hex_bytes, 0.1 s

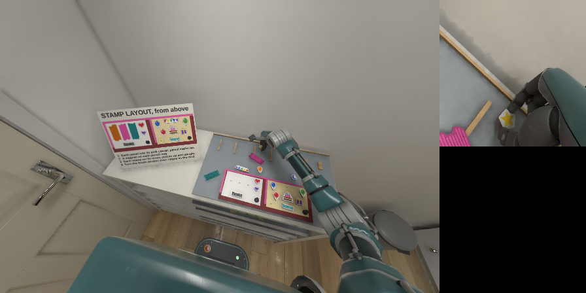R 228 645 469, 0 100 0, 8 0 100, 12, tips 15 28 124, 15 65 125, 6 45 63, -10 42 56, -22 41 51. Base. Head 14 54. Camera 696, 0 81 59, 100 0 0

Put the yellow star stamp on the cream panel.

7F37787868028037C8FFF8008008008008008008008008007F78207EC800800800800800800800800
